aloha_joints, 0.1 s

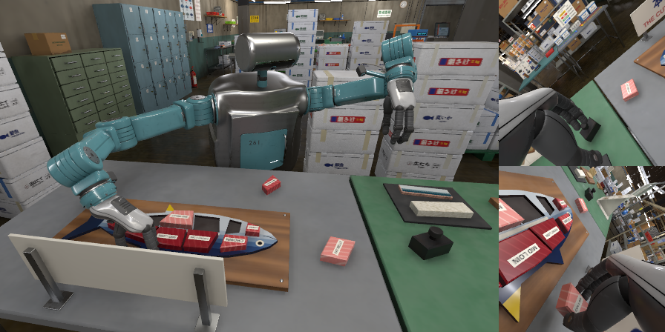R joints 103 64 -76 66 111 -70 -67, 631 -453 74, 21 -13 -97, 49 87 -1, 30, tips 15 21 125, 21 66 126, 5 67 125. L joints 126 48 -76 100 88 -84 34, 575 202 242, 1 0 -100, -94 34 -1, 45, tips 15 -16 124, 21 -77 126, 4 -77 126. Torso joints 152. Base. Camera 1062 -334 492, -84 25 -48, 30 95 -2
[2.208, 0.844, -1.332, 1.745, 1.534, -1.475, 0.587, 0.47, 0.015, -0.016, 0.124, 0.021, -0.077, 0.126, 0.004, -0.077, 0.126, 1.802, 1.124, -1.334, 1.144, 1.932, -1.227, -1.176, 0.31, 0.015, 0.021, 0.125, 0.021, 0.066, 0.126, 0.005, 0.067, 0.125, 0.152, 0.000, 0.000, 0.000]

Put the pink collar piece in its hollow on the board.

[2.206, 0.844, -1.333, 1.745, 1.533, -1.473, 0.587, 0.47, 0.015, -0.016, 0.124, 0.021, -0.077, 0.126, 0.004, -0.077, 0.126, 1.864, 1.214, -1.420, 1.439, 1.722, -1.069, -0.656, 0.16, 0.016, 0.027, 0.124, 0.021, 0.062, 0.125, 0.005, 0.065, 0.125, 0.152, 0.000, 0.000, 0.000]
